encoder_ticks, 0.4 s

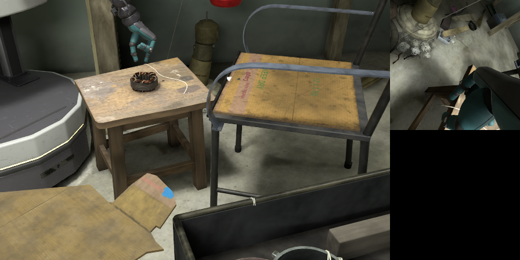R joints -52 66 5 -7 -43 -10, 370 385 378, 4 -32 -95, 47 84 -26, 6, tips 18 27 122, 21 67 123, 5 29 74, -8 26 70, -17 29 63. Torso joints 299. Camera 1339 -636 939, -50 69 -53, 81 58 -1
1461,2797,5,1968,1562,1935,6,18,27,122,21,67,123,5,29,74,-8,26,70,-17,29,63,299

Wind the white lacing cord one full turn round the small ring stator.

1469,2748,7,1960,1659,1938,5,18,27,123,21,67,123,5,29,75,-8,26,68,-16,29,64,299
